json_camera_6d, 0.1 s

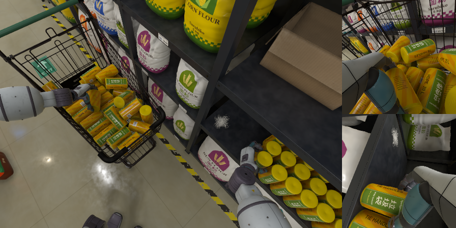R 440 224 869, 84 24 49, -6 -86 51, 80, tips 21 8 153, 30 109 155, 6 108 155. L -485 -91 1106, 14 43 89, 6 89 -44, 119, tips 22 14 150, 30 -134 149, 6 -129 154. Base. Camera 1675, 2 -46 -89
{"right": {"position": [0.440, 0.224, 0.869], "rotation": [-0.547, 0.454, 0.704, -0.057, -0.859, 0.510], "gripper": 0.080, "thumb": [0.021, 0.008, 0.153], "index": [0.030, 0.109, 0.155], "middle": [0.006, 0.108, 0.155]}, "left": {"position": [-0.485, -0.091, 1.106], "rotation": [0.988, -0.119, -0.099, 0.064, 0.895, -0.442], "gripper": 0.119, "thumb": [0.022, 0.014, 0.150], "index": [0.030, -0.134, 0.149], "middle": [0.006, -0.129, 0.154]}, "base": [0.000, 0.000, 0.000]}

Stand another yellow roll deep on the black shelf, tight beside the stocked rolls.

{"right": {"position": [0.438, 0.224, 0.868], "rotation": [-0.547, 0.454, 0.704, -0.057, -0.858, 0.510], "gripper": 0.080, "thumb": [0.021, 0.008, 0.153], "index": [0.030, 0.109, 0.155], "middle": [0.006, 0.109, 0.155]}, "left": {"position": [-0.485, -0.092, 1.105], "rotation": [0.988, -0.119, -0.098, 0.064, 0.894, -0.443], "gripper": 0.110, "thumb": [0.021, 0.008, 0.152], "index": [0.030, -0.127, 0.153], "middle": [0.006, -0.123, 0.156]}, "base": [0.000, 0.000, 0.000]}
